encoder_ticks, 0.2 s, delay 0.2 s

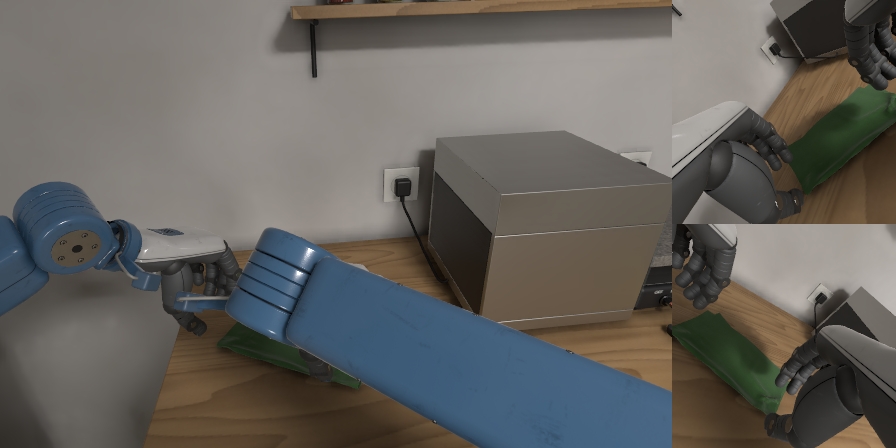R joints 49 20 -90 113 5 -78 73, 562 132 85, 15 3 -99, 91 39 15, 41, tips 21 35 177, 30 97 178, 5 97 178, -18 98 173, -39 101 155. L joints -22 21 1 133 4 -66 22, 516 341 85, 15 4 -99, -98 -13 -15, 41, tips 21 -36 176, 30 -97 178, 6 -97 178, -18 -98 172, -40 -101 155. Torso joints 620. Camera 217 -167 521, 69 56 -46, 62 -78 -3
2600,2274,1023,3332,2101,1163,2874,41,21,35,177,30,97,178,5,97,178,-18,98,173,-39,101,155,1803,2292,2065,3559,2095,1292,2297,41,21,-36,176,30,-97,178,6,-97,178,-18,-98,172,-40,-101,155,620

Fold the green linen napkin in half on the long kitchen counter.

2629,2364,1042,3401,2143,1183,2855,40,21,36,177,30,97,178,5,97,178,-18,98,173,-39,101,155,1950,2270,2011,3477,2098,1180,2299,41,22,-36,176,30,-97,178,6,-97,178,-18,-98,172,-40,-101,155,619
